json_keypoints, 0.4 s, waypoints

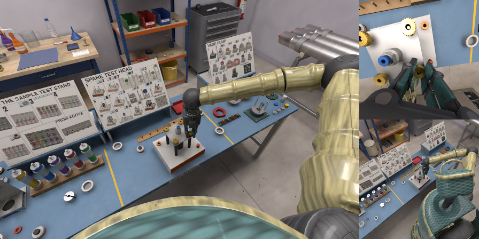R 619 -224 206, 0 0 -100, -21 -98 0, 21. Head -16 48. Camera 126 -23 893, 64 -19 -74, -28 -96 0
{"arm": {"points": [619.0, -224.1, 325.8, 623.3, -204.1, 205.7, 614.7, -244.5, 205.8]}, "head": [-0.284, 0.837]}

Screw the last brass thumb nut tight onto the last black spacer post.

{"arm": {"points": [618.7, -223.3, 325.4, 629.9, -212.1, 205.4, 607.3, -235.4, 205.5]}}
